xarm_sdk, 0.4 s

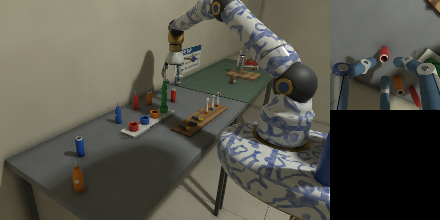R 586 -276 909, 0 0 -100, 0 100 0, 37, tips 0 -27 147, 23 13 147, -23 13 147. Base. Camera 40 739 1274, 46 -79 -41, -86 -51 4
arm.set_servo_cartesian([585.6, -276.1, 908.7, -180.0, 0.0, 180.0])
arm.set_gripper_position(224)
arm.move_thumb(0.0, -26.9, 146.8)
arm.move_index(23.3, 13.2, 146.7)
arm.move_middle(-23.0, 13.1, 146.7)
base.move(0.0, 0.0, 0.0)

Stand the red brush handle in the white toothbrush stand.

arm.set_servo_cartesian([585.9, -278.4, 896.4, -180.0, 0.0, 180.0])
arm.set_gripper_position(227)
arm.move_thumb(0.0, -26.9, 146.0)
arm.move_index(22.9, 13.3, 146.3)
arm.move_middle(-23.8, 13.3, 146.3)
